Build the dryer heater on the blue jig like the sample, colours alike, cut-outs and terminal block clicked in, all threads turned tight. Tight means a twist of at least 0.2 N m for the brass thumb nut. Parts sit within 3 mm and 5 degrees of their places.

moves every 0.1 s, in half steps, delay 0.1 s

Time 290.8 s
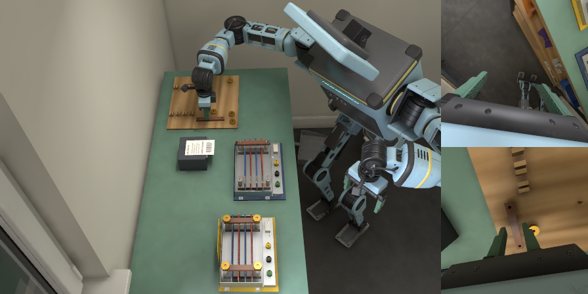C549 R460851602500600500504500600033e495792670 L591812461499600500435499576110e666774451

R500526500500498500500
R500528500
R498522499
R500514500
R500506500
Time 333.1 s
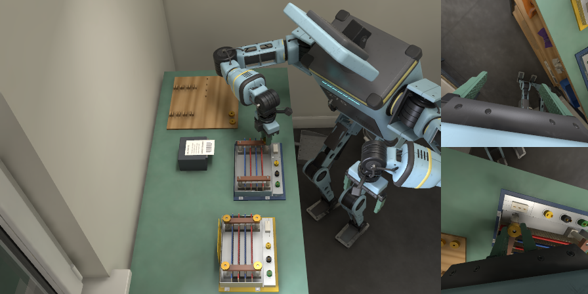C549 R520841552500600500533500406026e484793619 L591812461499600500435499576110e666774451

R500498500498608500500
R500498498498608500500
R500498498498608500500
R500498498498606500500e500498500
R500498498498606500500
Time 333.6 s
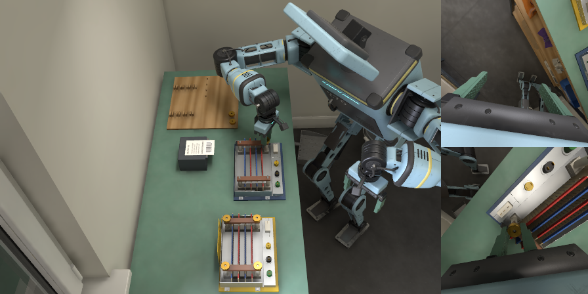C549 R520841552500600501438501422026e484794618 L591812461499600500435499576110e666774451

R500498498498608500500
R500496498498608500500e499498502
R500496498498608500500
R500496498498608500500
R500496498498608500500
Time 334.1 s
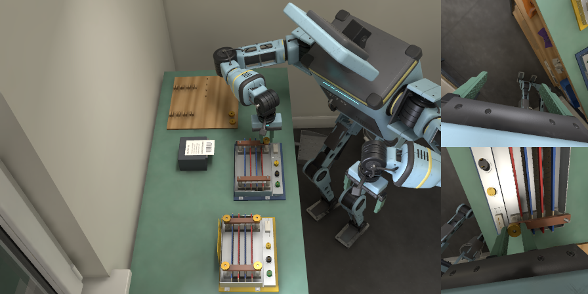C549 R520841552501600501400501510026e484794619 L591812461499600500435499576110e666774451

R500496498499608502500e500496498
R500496498499608502500
R500496498498608500500
R500496498498608500500e501496498
R500496498498608500500
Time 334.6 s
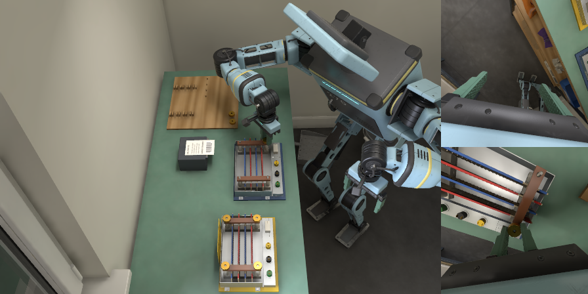C549 R520841552501600500454500589026e484795619 L591812461499600500435499576110e666774451

R500496498498610500500
R500496498498614500500
R500496498498616500500e500496500
R501498498498606500500
R500498498500568500500
